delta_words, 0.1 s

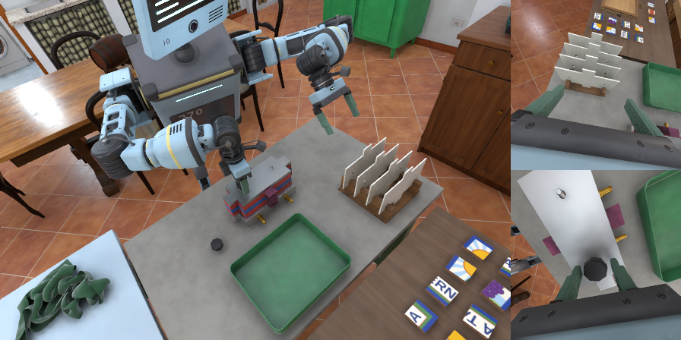R -140 668 558, 1 100 0, 46 0 -89, 52. L 193 579 698, 40 76 -52, -79 -1 -61, 110. Base. Camera 810, -11 73 67, 99 14 0

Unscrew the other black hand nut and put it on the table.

R down 1 cw 27 L right 0 B500500500
